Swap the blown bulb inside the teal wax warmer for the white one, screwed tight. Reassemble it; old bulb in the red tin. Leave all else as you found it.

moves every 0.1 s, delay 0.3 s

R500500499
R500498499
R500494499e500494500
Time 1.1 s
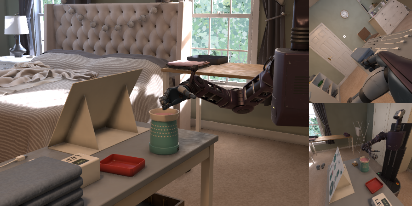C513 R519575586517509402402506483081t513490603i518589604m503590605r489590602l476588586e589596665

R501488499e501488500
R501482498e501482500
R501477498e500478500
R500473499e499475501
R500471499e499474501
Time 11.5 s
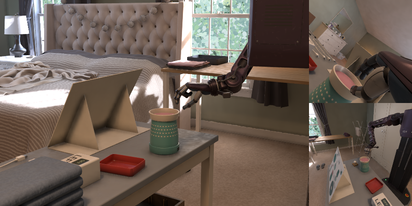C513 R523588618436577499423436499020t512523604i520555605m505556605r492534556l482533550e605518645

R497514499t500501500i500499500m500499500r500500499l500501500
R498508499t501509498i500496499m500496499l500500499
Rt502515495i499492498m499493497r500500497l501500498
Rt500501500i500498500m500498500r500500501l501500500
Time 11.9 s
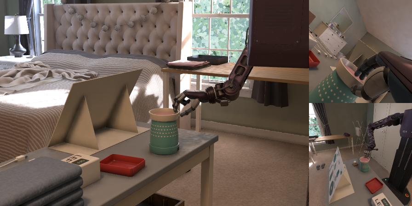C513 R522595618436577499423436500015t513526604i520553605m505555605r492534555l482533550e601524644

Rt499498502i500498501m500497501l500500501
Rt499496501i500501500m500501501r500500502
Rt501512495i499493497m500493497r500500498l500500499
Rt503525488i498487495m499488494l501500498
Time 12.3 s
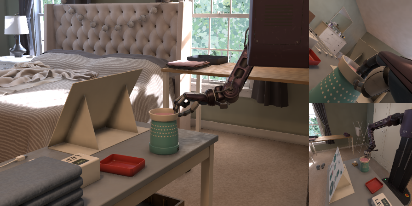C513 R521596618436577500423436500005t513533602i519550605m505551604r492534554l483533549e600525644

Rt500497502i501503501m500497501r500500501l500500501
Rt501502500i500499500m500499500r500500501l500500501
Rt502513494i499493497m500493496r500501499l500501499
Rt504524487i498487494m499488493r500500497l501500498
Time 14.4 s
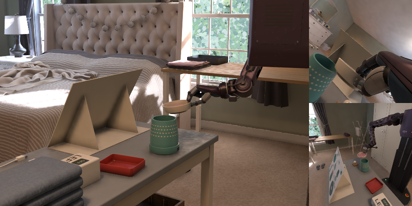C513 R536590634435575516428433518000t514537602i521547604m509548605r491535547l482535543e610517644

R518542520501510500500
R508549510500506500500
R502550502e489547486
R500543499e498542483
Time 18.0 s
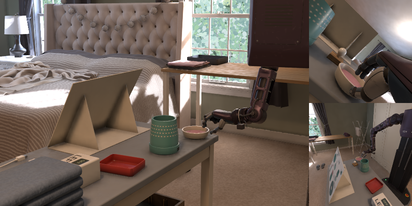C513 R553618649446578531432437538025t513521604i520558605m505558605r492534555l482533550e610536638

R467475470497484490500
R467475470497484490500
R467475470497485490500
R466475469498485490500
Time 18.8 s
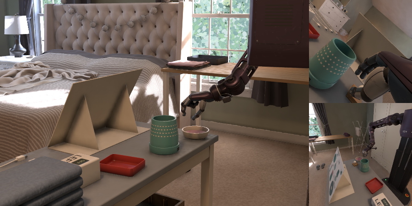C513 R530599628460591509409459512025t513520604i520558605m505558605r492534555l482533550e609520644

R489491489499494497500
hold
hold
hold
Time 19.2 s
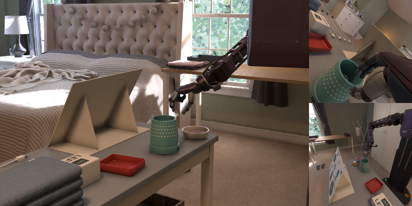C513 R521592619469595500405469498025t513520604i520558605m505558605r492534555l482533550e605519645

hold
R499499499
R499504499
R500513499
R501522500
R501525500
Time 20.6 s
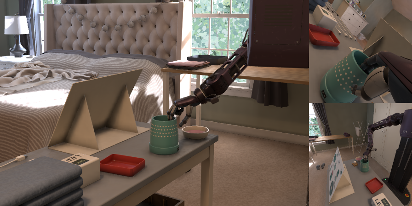C513 R520605618470595498405470496017t513526603i520555605m505556604r492534555l482533549e601527643

Rt499499502i500497501m500497501
Rt500504500i500495500m500495500
Rt500505500i500494500m500495500
Rt500505500i500499500m500495500
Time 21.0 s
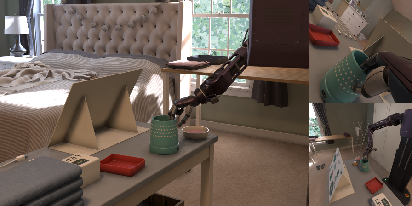C513 R520605619470595499405470497011t513528605i520551606m505552605r492534555l482533550e601527643

Rt500505500i500500499m500501500
Rt501507497i499494498m500497498r500500499
Rt502514494i498489496m499492496r500500498l501500498
Rr500500497
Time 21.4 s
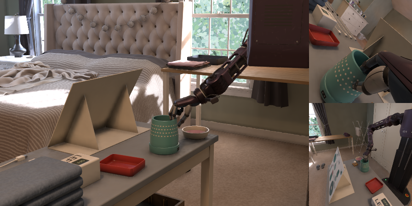C513 R520605619470595499405470497005t513532605i520549606m505548606r492534555l482533550e601527643

Ri498491497
Rt501513495r500500498l501500498
Rr500500498
Rr500500498l500500498
hold
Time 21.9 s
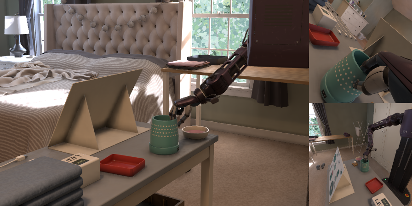C513 R520605618470595499405470497002t513533604i520547605m505548605r492534552l483533547e601527643

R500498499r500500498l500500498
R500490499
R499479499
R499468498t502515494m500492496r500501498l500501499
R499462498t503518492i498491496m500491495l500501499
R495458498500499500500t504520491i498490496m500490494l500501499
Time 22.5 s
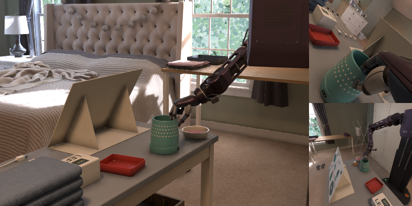C513 R520604619470595499405470497002t512533604i520546605m505548605r492533550l482533545e601526643

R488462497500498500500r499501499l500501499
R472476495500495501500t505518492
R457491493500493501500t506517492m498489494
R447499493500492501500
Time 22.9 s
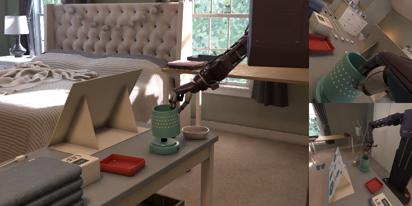C513 R519591618471596499405471496000t510534604i520546605m506548605r492534548l482534544e604518645

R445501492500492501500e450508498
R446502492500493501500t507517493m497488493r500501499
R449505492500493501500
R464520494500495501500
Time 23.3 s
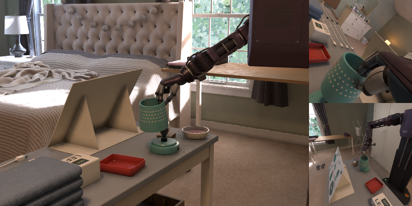C513 R505585617471596496405470489000t510535603i520546605m507548606r491535548l482535543e594519646

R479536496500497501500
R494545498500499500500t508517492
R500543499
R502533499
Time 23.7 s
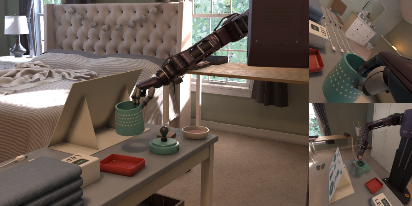C513 R485589614471595493407470479000t510534603i520546605m506548605r491536547l482535543e574522644

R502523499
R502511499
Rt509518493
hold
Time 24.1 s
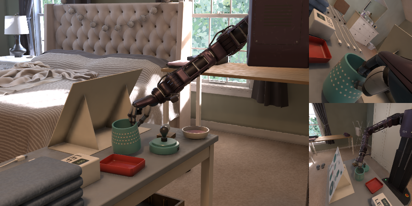C513 R483606614471596493407470478000t511534603i520546605m506548605r491536547l482535543e570534638

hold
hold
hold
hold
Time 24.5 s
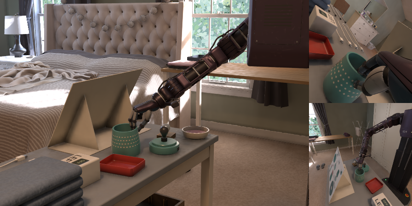C513 R483609614471595493407470479000t512534603i520546605m506548605r491536547l482535543e571537637

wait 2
R501502499
R501506499t506514494i498493497m499491495
Rt502505498i499497499m499497498
Rt500499500i500501500m500501500
R500500498t500497500i500503500m500504500
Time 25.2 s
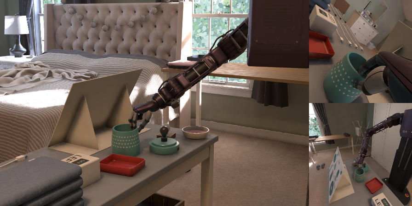C513 R484610614471595493407470479000t512534604i520546605m506548605r491536547l482535543e571537637

Rt500495500i500505500m500505500
Rt501492500i500508500m500507500r500500503l500500501
Rt501492500i500506500m499504500r500499503l500498505
Rt501495501r500498506l500499504
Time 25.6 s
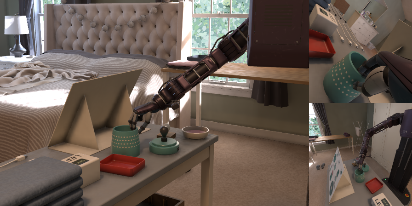C513 R484610614471595493407470479005t512531604i520548605m506550605r491536547l482535543e571538636

Rr500500503l500499502
Rr500500503l500500501
Rt500501500r500500502l500500501
hold
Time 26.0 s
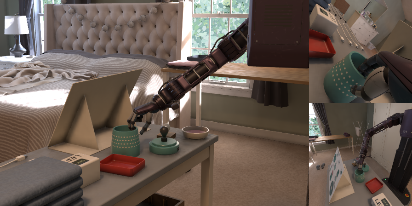C513 R484611614471595493407470479019t513523604i520555605m505555605r491534551l482533547e571538636

Rr500500502l501500501
Rl501500501
R500494499t500488500i500512500m500512500r500500501
R500484499t500487500i500513500m500513500l500500501
R502477499500503499500
R506474500500509498500
R511480500499516496500
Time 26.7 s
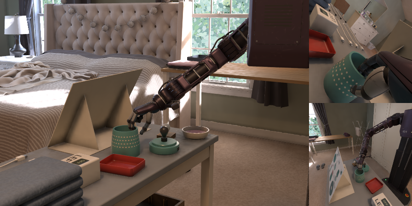C513 R484610614471595493407470479023t513522605i520557606m505557605r492534555l482533549e571538636

R516488501498524494500t500499500e516500504
R519495502497529493500l501500501
R520497501497532492500
R521498502497532492500
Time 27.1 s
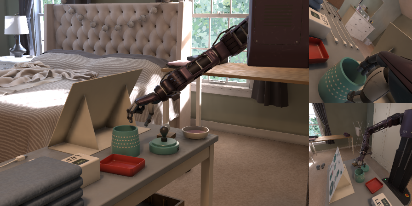C513 R486601614473596496405472489044t513511605i520568605m505568605r492534555l482533549e575533640

R521497502497532492500
R521498502497533492500
R520498502497533492500
R518498502498529492500e492506495
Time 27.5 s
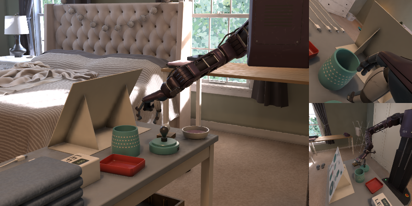C513 R494600616482598501406482530045t513511605i520568605m505568605r492534555l482533550e579536639

R514499500498522494500e488498498
R509499498498516495500e479482504
R507500498499513496500e466462508
R508499502499513496500e462454507
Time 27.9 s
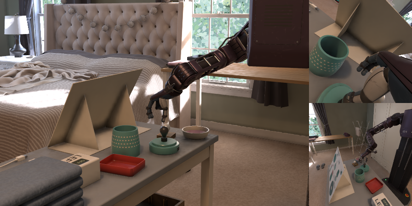C513 R502599617492600502427493568045t513511605i520568605m505568605r492534555l482533550e578539637

R508498504500513496500e468460503
R506498502500509497500e479475500
R503499501500504498500e490488499
hold
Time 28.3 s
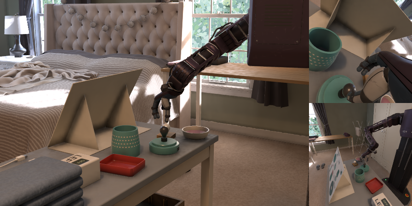C513 R506599617498600500442498581045t513511605i520568605m505568605r492534555l482533550e567528640

hold
hold
R500503498500507500500t500502500i500499500m500499500e485492495
R501506498500515500500t500509499i500496500m500496499r500500499l500500499e471485489
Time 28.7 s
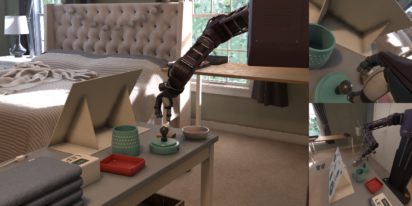C513 R508599618500600500449500586045t513511605i520568605m505568605r492534555l482533550e561521640

R500507499500520500500t500505500i500498500m500498500r500499500e466484485
R500507500501521500500t500499500l500499500e469487484
R500507500501521500500t500496500r500500501e474493484
R500507499500521500500l500500501e478496485
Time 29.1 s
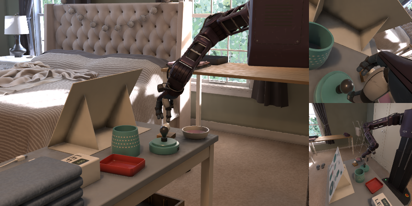C513 R508600617500600500456500590041t513513605i520567605m505567605r492534555l482533550e556519638

R500508498500521499500e480498485
R500508498500521499500e483501486
R500508499500520500500e487503488
R501508499500520500500e489504489
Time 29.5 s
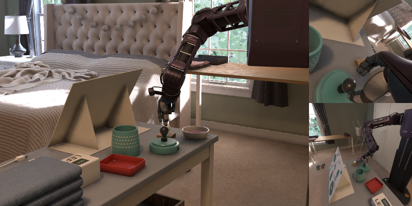C513 R508603618500600500484500599041t513513604i520566605m505566605r492534556l482532550e545515632

R501508499500521500500e490505489
R501507499501521500500e492507490
R500507499501519500500e493506491
R501506499500516500500e495506493
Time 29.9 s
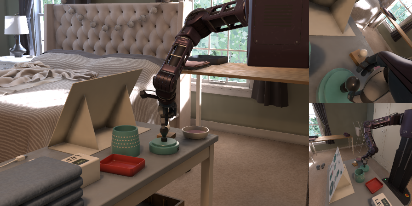C513 R508607618500600500512500599041t513512604i520566605m505566605r492534556l482533550e539516627

R501504499500510500500e497503496
hold
hold
hold
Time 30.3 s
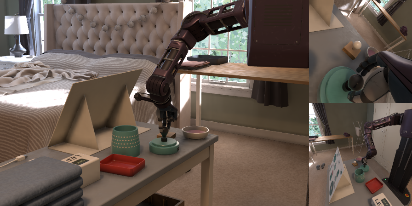C513 R508610618500600500538500593041t513512604i520566605m505566605r492534556l482533550e536518623

hold
Rt500505500i500495500m500495500
hold
Rt500505500i500495500m500495500e496496497
Rt500504500i500495500m500495500
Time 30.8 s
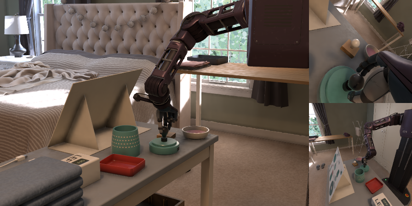C513 R508610618500600500541500591041t513512604i520566605m505566605r492534556l482533550e536519623

Rt500504500i500495500m500495500
Ri500497500m500497500
Rt501511498i499494499m500495498r500500499l500500499
Rt502523493i499489497m500489496r500500497l500500498
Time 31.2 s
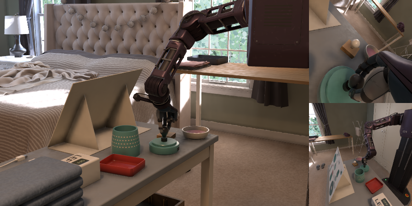C513 R508610618500600500541500591030t513518604i520560606m505560605r492534556l482533550e535518622

Rt504533487i498483494m499484493l501500498
Rl501500498
R500500499500498500500t504532487i498482494m499483493r500500498l501500498
R501501499500496500500r500500498
R501502499500483500500r500500498l500500498
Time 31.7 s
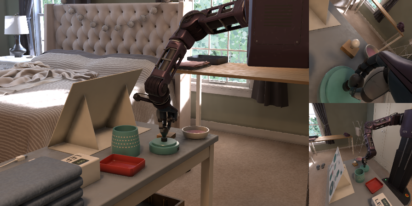C513 R508610618500600500541500591025t513520604i520558605m505558605r492534553l482533549e535518622

R500502499500464500500i497482494r500500498l500500498
R500502499500449500500e513494515
R500502499499444499500t501532486m501486494r500500498l500501498e528501526
R500502498499442499500e542510533
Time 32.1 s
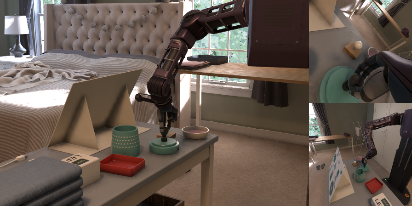C513 R508610618500600500527500596024t514520604i521557605m503556605r492534551l482533546e535517623

R500502498499442500500e553515535
R500502498499441501500r500501498l500501499e557513532
R500502498500441501500e557510527
R500502498500442501500e549505520
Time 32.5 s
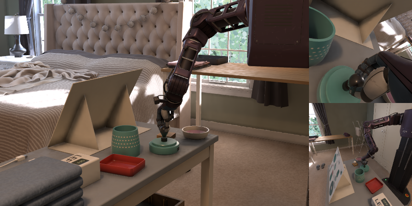C513 R508610618501600500454501589024t513521604i520557605m504557605r492534549l482534544e545517631

R500502498500442501500e537499514
R500502498499441500500r500501499l500500499
R500502498499442500500
R500502498499442500500
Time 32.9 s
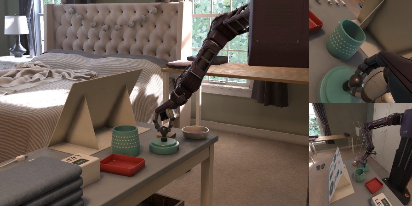C513 R508610618501600500405501531024t512521604i520557605m504557605r492535547l482535543e565520642

R500501498499442501500
R500501498500443500500e475498490
R500501498500442500500e480512489
R500501498501441499500e482523487
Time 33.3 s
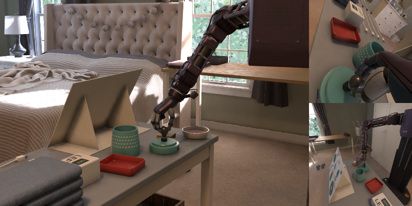C513 R508610617500600500411500455024t511520604i520556605m504557605r492535547l482535543e566514643

R500502499500442499500
R500502499500443499500e472523477
R500502499500443500500
R501502499500454500500t502518496i499492498m500493498
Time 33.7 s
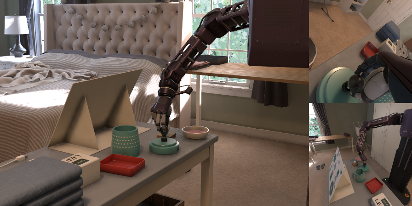C513 R508610617500600500470500405024t511519604i520556605m504556604r492535547l482535542e557516639

R500502499500475499500t499500500i500499500m500499500
Rt499498500i500502500m500502500
Rt499497500i500504500m500504500
R500501499t500492500i500509500m500510500r500500501l500500501
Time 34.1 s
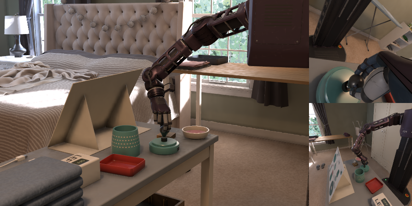C513 R508610617500600500536500407025t512519604i520556605m504556605r492535547l482535542e546522631

Ri499509500m501511500r500499503l501499504
Rt501496500i499506500m501506500r500498506l500499503
Rt501500500i500501500m501501500l501499505
R501499499501512501500t501502500
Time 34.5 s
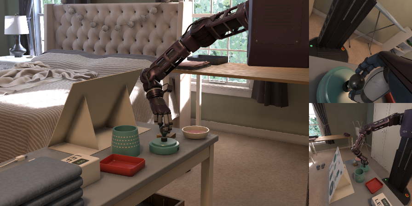C513 R508610618501600500538499408038t512513604i520563606m504563605r492535547l481535543e544523629

R501500499501532501500r500500502l500499503
R501499499500550500500r500500502
R501499499500557500500l500500501
R500498499500558500500r500500502
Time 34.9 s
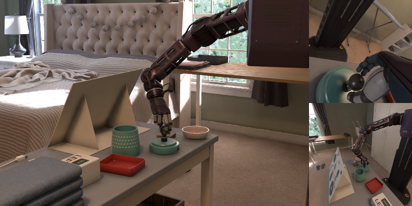C513 R508610617500600500529500404042t513512604i520566605m505567605r492533553l482533548e545523630

R500499499500559501500
R500499499500559501500l500500501
R500499498500559501500
R499498498499559501500
